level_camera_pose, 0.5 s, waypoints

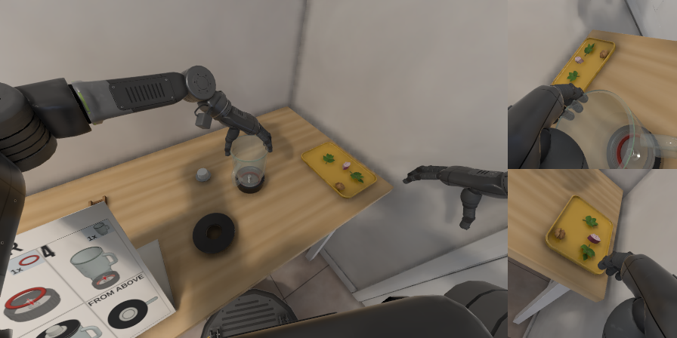R 452 421 256, 0 100 0, -42 0 91, 96, tips 15 -25 116, 21 119 116, 4 120 118, -12 119 114, -28 116 93. L -21 392 410, 1 100 -1, -99 1 -11, 96, tips 15 8 123, 22 -115 118, 5 -111 125, -12 -106 122, -28 -103 103. Base. Head -10 49. Camera 544, 0 76 66, 100 0 0
R613605314500600500458500591096t500500500i500500500m500500500r500500500l500500500 L495598353501600499401501489096t500500500i500500500m500500500r500500500l500500500 B500500500 E500500

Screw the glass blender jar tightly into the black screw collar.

R610604315497600499458500591096t500500499i500499500r500501499l500501499 L494597352501600498401501487092t495470501i497529508m501524502r502507502l500499500
